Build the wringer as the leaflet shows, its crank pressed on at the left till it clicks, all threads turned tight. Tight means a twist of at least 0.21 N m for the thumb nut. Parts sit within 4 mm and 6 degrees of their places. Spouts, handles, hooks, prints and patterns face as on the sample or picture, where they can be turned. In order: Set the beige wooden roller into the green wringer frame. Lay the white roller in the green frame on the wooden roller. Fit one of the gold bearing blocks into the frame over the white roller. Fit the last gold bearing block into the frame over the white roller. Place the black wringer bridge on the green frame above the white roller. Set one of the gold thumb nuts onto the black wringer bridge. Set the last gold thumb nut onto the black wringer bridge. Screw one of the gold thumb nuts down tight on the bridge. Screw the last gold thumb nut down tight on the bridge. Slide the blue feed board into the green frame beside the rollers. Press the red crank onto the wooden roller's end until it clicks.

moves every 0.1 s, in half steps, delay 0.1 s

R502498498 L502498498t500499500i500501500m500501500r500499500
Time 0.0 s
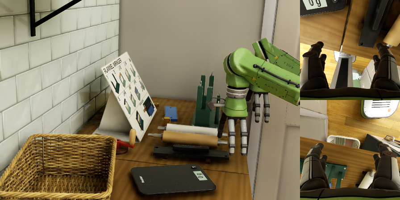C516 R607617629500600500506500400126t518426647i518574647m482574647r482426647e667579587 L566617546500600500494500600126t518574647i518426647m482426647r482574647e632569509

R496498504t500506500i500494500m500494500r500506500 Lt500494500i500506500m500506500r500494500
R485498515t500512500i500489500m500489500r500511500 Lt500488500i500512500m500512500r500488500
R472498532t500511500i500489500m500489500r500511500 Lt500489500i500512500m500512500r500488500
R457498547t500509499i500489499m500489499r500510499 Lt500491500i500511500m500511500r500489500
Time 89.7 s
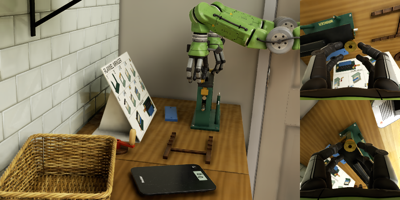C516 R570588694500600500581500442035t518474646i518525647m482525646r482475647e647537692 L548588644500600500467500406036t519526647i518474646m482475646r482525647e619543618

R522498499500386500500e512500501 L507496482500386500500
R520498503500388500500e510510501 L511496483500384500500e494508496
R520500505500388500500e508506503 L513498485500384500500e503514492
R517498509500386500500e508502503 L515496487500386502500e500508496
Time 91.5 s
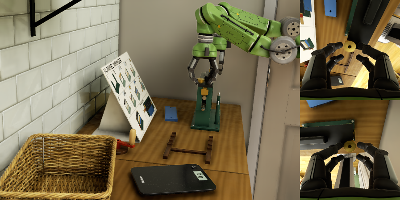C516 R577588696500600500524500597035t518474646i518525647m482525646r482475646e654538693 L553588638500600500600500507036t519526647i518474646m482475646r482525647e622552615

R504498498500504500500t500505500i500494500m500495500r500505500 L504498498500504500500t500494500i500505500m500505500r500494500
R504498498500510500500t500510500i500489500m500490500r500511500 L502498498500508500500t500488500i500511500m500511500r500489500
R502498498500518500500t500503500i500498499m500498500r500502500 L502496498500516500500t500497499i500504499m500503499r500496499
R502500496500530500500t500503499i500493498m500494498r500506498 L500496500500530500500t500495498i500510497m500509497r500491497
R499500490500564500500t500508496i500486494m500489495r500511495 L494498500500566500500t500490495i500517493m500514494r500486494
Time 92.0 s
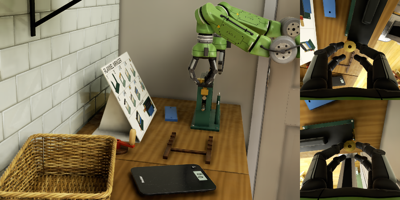C516 R577588696500600500530500595025t518480647i518520647m482519646r482481647e654538692 L553588638500600500600500501025t519520647i518479647m482482646r482518647e622551615

R495498486500598500500t500513495i500480493m500482493r500518493 L490498505500600500500t500487495i500520492m500517493r500484493
R491498487500616500500i500481493 L489496509500618500500i500519493m500511496
R487496489500620500500t500513496i500480493m500491497r500509497 L491496511500622500500t500487496i500520493m500507498r500493498
R485496493500622502500 L493496515502622500500
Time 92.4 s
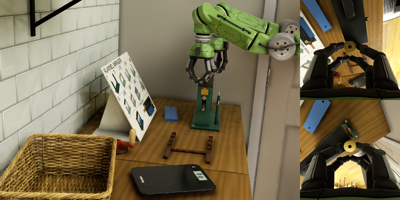C516 R576588694500600500573500568023t518481646i518519646m482507641r482493641e651541691 L550588638500600500587499451023t519519646i518480646m482494641r482506641e621548616

R486498497500620502500r500505498 L497496516502622500500
R486498501500620502500i500479492 L501496518500622500500
R486498505500620500500 L505498520500620502500
R489498509500620500500 L509498519500622500500
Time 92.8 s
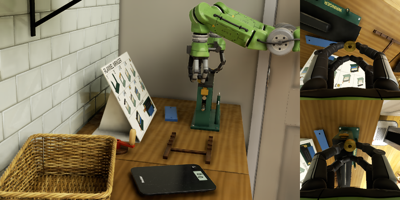C516 R572588693500600500597500477022t518481646i518519646m482506642r482494642e647545691 L548588642500600500506500400023t519519646i518480646m482494642r482506642e619544617

R491498513500620502500 L513498517500622500500
R493498515500620502500 L517498515500622500500
R497498516498622500500 L521498513500622500500
R501498518498622500500 L523498508500622498500
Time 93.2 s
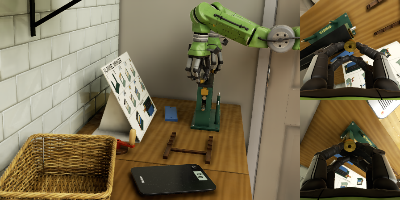C516 R569588695500600500545500411022t518481646i518519646m482506642r482494642e643548692 L549588646500600500427500432022t519519646i518481646m482494642r482506642e621542619

R503498520500620500500e493504509 L522498505500622498500e502492502
R509498517500620500500 L524498500500620500500e514494499
R513498517500620500500 L524498496500620500500
R515498515500620500500 L522498493500622500500
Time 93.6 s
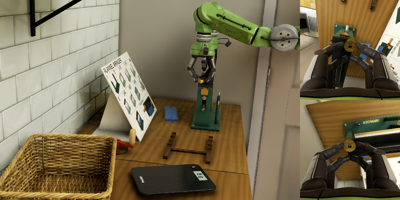C516 R568588699500600500460500408022t518481646i518519646m482506642r482494642e642550694 L553588647500600500401500513022t519519647i518481646m482494642r482506642e624541619

R519498511500620500500 L521498489500622500500
R520498507500620500500 L517498485500622500500t499486494
R522498505500620500500 L515498483498622498500
R522498501500620500500 L511498481498622500500
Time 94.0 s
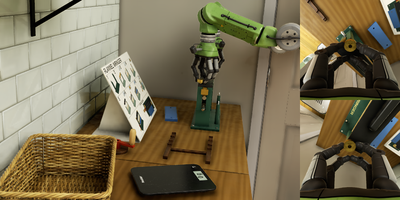C516 R571589701500600500404500471022t518480646i518519646m482506642r482494642e644554695 L556589645500600500447499585022t519519646i518481646m482494642r482506642e628539617

R522498497500620500500 L507498482500620500500
R522498493500620500500t500514495i500481493 L503498482500620498500
R519498489500614500500 L499498482500614498500
R513498491500574500500 L499498488500574500500e494494496
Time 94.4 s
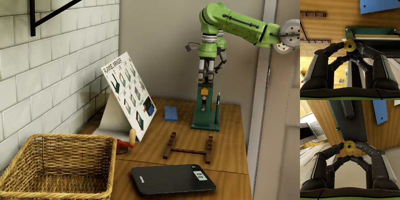C516 R575589701500600500416500555022t518480646i518519646m482506642r482494642e647554695 L557589641500600500531500595022t518519646i518480646m482494642r482506642e630535615

hold
L506498498500504500500
R504498500
R504498500500500500500 L504498500
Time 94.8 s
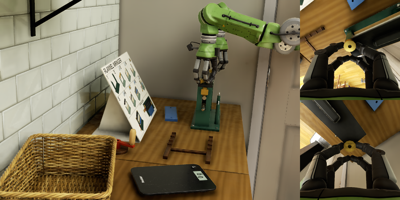C516 R576589700500600500438500579022t518481646i518519646m482506642r482494642e648554694 L556589640500600500560500580022t518518646i518480646m482494642r482506642e629535614

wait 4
R506498500
hold
hold
R506498502500496500500t500510496i499485494m500496498r500504498 L506496500500496500500t500490497i500516495m500504498r500495498
R504498502500484500500t500504499i500495499m500499500r500501500 L506496502500486500500t500497499i500505498m500502499r500498499
R498498506500446500500t500499500i500501500m500501500r500499500 L508498505500448500500t500501500i500499500m500499500r500501500
